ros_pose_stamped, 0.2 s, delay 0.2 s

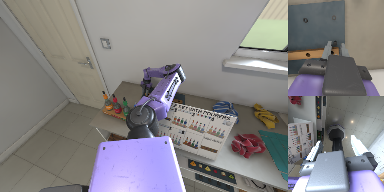R 483 -72 433, 0 0 -100, 0 -100 0, 94. L 124 724 68, -13 -17 -98, -79 61 0, 30. Base. Head 85 46. Camera 57 82 703, 6 69 -72, 100 -9 0
right_pose: {position: {x: 0.4834, y: -0.0721, z: 0.4328}, orientation: {x: -1.000, y: 0.001, z: 0.000, w: 0.000}}
right_gripper: {position: 0.0940}
left_pose: {position: {x: 0.1241, y: 0.7239, z: 0.0683}, orientation: {x: 0.439, y: -0.892, z: 0.048, w: 0.097}}
left_gripper: {position: 0.0297}
base: {forward: 0.0000, left: 0.0000, turn_left: 0.000}
head: {pan: 1.483, tilt: 0.798}

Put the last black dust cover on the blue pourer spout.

right_pose: {position: {x: 0.4833, y: -0.0729, z: 0.4327}, orientation: {x: -1.000, y: 0.001, z: 0.000, w: 0.000}}
left_pose: {position: {x: 0.1240, y: 0.7230, z: 0.0601}, orientation: {x: 0.440, y: -0.892, z: 0.045, w: 0.092}}
base: {forward: 0.0001, left: -0.0001, turn_left: 0.000}
head: {pan: 1.481, tilt: 0.798}
